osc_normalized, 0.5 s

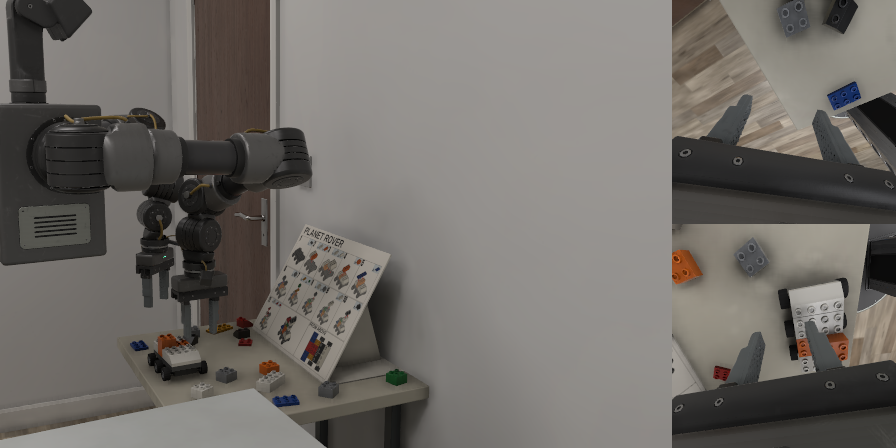R 358 -67 91, 0 0 -100, -100 2 0, 48. L 368 219 93, 0 0 -100, -74 -67 0, 71. Base. Camera -253 -1456 571, 56 81 -16, 82 -57 1

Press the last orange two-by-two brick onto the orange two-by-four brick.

[0.498, -0.411, -0.190, 0.009, 0.000, 0.120, 0.14, 0.000, 0.000, 0.000, 0.000, 0.000, 0.000, -0.29, 0.000, 0.000, 0.000]
